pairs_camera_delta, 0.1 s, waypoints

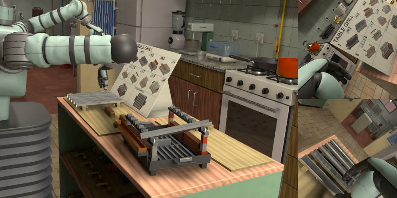R -189 -53 1466, -2 96 29, -43 -27 86, 27, tips 12 20 104, 18 59 106, 3 59 106. L -265 -277 1789, -4 96 26, -100 -4 -3, 40, tips 13 -13 104, 18 -65 105, 3 -66 105. Base. Camera 1340, 4 -96 -27

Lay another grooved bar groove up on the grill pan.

R: position x=-25 y=-7 z=+46 rotation rx=+0.7 ry=+1.7 rz=-1.0 grip=-1 thumb thumb_x=+0 thumb_y=+0 thumb_z=+0 index index_x=+0 index_y=-1 index_z=+0 middle middle_x=+0 middle_y=+0 middle_z=+0 | L: position x=+0 y=+0 z=-1 rotation rx=-0.3 ry=-0.6 rz=-0.4 grip=+1 thumb thumb_x=+0 thumb_y=+0 thumb_z=+0 index index_x=+0 index_y=+0 index_z=+0 middle middle_x=+0 middle_y=+0 middle_z=+0 | base forward=+0 left=+1 turn_left=+0.0
